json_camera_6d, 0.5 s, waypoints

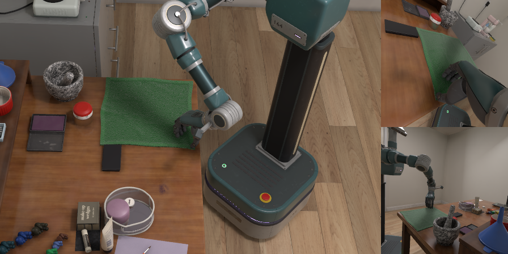R -15 39 1970, -18 65 74, -73 -59 34, 45, tips 15 17 125, 21 77 125, 4 77 125, -12 78 122, -28 80 109. Camera 1547, 7 -64 -76
{"arm": {"position": [-0.015, 0.039, 1.970], "rotation": [-0.656, 0.478, -0.584, -0.734, -0.586, 0.343], "gripper": 0.045, "thumb": [0.015, 0.017, 0.125], "index": [0.021, 0.077, 0.125], "middle": [0.004, 0.077, 0.125], "ring": [-0.012, 0.078, 0.122], "little": [-0.028, 0.080, 0.109]}}

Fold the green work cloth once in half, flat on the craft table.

{"arm": {"position": [-0.020, 0.038, 1.975], "rotation": [-0.656, 0.480, -0.583, -0.733, -0.591, 0.338], "gripper": 0.012, "thumb": [0.016, 0.041, 0.120], "index": [0.021, 0.064, 0.123], "middle": [0.004, 0.069, 0.124], "ring": [-0.012, 0.069, 0.122], "little": [-0.028, 0.071, 0.109]}}
